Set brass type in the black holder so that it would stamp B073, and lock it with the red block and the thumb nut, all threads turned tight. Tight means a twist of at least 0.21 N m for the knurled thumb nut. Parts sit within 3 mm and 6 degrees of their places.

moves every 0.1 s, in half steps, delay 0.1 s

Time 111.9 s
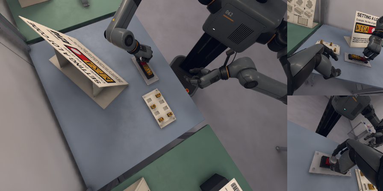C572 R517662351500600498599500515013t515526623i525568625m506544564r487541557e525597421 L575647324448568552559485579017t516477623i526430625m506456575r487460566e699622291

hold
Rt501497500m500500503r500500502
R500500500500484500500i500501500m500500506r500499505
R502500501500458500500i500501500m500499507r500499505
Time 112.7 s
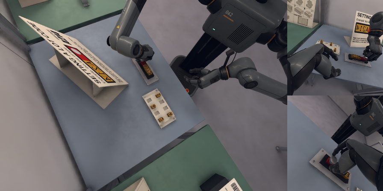C572 R517662352500600498570501571019t516522623i526571625m506543574r487540566e527595411 L575647324448568552559485579017t516477623i526430625m506456575r487460566e699622291

R502496501500400503500t501505501i500494500r500500501
R500498503502400504500t501511501i499488500
R500498503503408502500t501511500i499489500e510470500
R500498503502422501500t501503499i500496499
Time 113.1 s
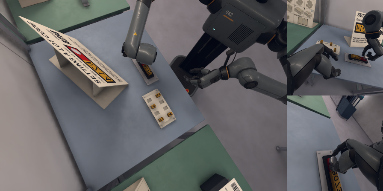C572 R517662352500600498513502599012t517527624i525566626m506544575r487540567e528592408 L575647324448568552559485579017t516477623i526430625m506456575r487460566e699622291

R500498503502450501500t501517494i498482492m500500498r500500498
R500498500t503531487i498470484m500500497r500500497
R501498498500496500500t503536484i497467482
Rt505538483i497466482m500500497r500500497
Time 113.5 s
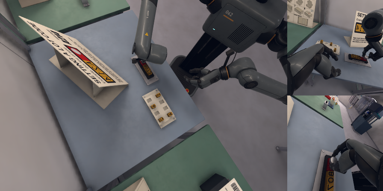C572 R517662352500600498483502599009t515528623i525564624m506544572r487540564e529588409 L575647324448568552559485579017t516477623i526430625m506456575r487460566e699622291

R504496501500510500500i497465481m500500497r500500497
R504496501500526500500m500500497
R506496502500538500500t509537483m500500497r500500497
R506496502498540499500
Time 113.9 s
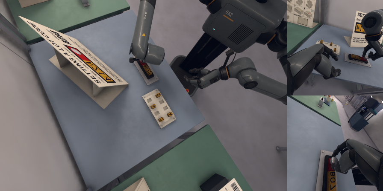C572 R516662352499600498499502600008t512529623i525563624m506544569r487540561e529590408 L575647324448568552559485579017t516477623i526430625m506456575r487460566e699622291

R507496500498540499500t511537483m500500497r500500497
R507496500500540500500
R507496500500540500500
R508496499498540499500t512537483m500500497r500501499
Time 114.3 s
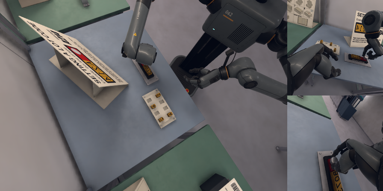C572 R516662352499600499528502596008t512529623i525563624m506544566r487540558e528592408 L575647324448568552559485579017t516477623i526430625m506456575r487460566e699622290

R507496497498540499500
R507498497498540499500
R507498497498540499500t512537483i497465481m500501499r500501499e498502506
R507498497498540499500
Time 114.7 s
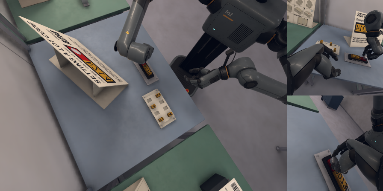C572 R516662352499600498551502586008t512529623i525563624m506544564r487541558e528594409 L575647324448568552559485579017t516477623i526430625m506456575r487460566e699622290

R507498497498540499500
R505498496498540499500
R506498495498540499500t513537483r500501500
R506498495498542499500
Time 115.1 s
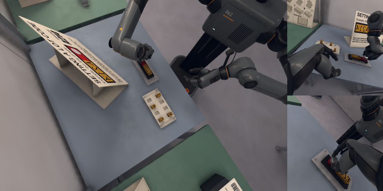C572 R516662353500600499573501568009t512529623i525563624m506545563r487542557e527595411 L575647325448568552559485579017t516477623i526430625m506456575r487460566e699622291

R506498495498542499500
R505498493498540499500t514537482
R505498493498540499500
R506498492497542500500
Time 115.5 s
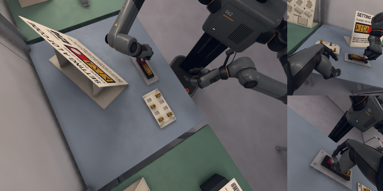C572 R516662353500600499589501545008t512530623i525563624m506545563r486543557e526596415 L575647325448568552559485579017t516477623i526430625m506456575r487460566e699622291

R507498490497542500500
R507498490498542499500
R505498489498532499500t515537483
hold
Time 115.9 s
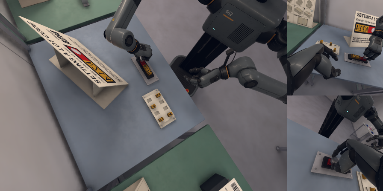C572 R516662353500600499598500519008t512530623i525562624m506545563r486543557e525597420 L575647325448568552559485579017t516477623i526430625m506456575r487460566e699622291

hold
R502500497500500500500 B500500500
hold
Rt515538482
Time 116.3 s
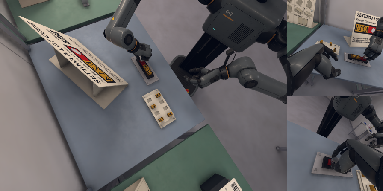C572 R516662354500600499599500517007t518530623i525561624m506545563r486543557e525597422 L575647325448568552559485579017t516477623i526430625m506456575r487460566e699622291

hold
Rt502534483i498466481
R499496484t495521489i498472483
Rt495520489i498472484
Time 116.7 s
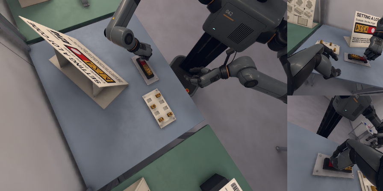C572 R516663355500600500599500517000t528546618i524555622m506545563r486543557e525597422 L575647325448568552559485579017t516477623i526430625m506456575r487460566e699622291

Rt497519490i498473484
R502496480497504500500t496509495i499482491m500499503r500499502
R503496475497508500500t494489502i500503500m500498507r500499505
Rt493474504i502518503m500499507r500498509
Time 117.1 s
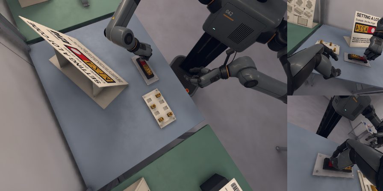C572 R516662355500600500599500514000t528545619i524555622m506544566r487542559e525597423 L575647325448568552559485579017t516477623i526430625m506456575r487460566e699622290

R502496477496504499500t492472504i502521503m500499508
R503498478497504500500t490473504i502519503m500500506r500499505 L501502491
Rt490486501i501508501
R499500504t495498500i500499500 L500498503
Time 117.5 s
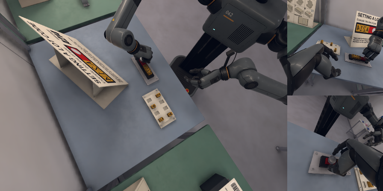C572 R517662350500600498599500512028t518515623i526577626m506543574r487540566e525597421 L576647323448568552559485579017t516477623i526430625m506456575r487460566e700622291

R496498509t499504500 L497498508
R498500506500502500500t502506500i500496499
R500500500t501504500
hold
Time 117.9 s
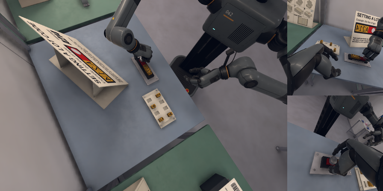C572 R516662352500600498599500511023t517519623i526573625m506543575r487540566e525597422 L575647325448568552559485579017t516477623i526430625m506456575r487460566e699622291

Ri500499500
R500500500t500502501 L502500501
R501492498t500500501i500501500 L503500500
R501476498i500501500 L501500498
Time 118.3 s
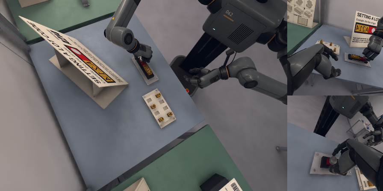C572 R516662352500600498599500511021t517520623i526572625m506543575r487540566e525597422 L575647325448568552559485579017t516477623i526430625m506456575r487460566e699622290

R499454502500502500500t500494500i501506500
R494434508501508496500t500490500i501510500
R489434519503516492500
R483452530503526490500
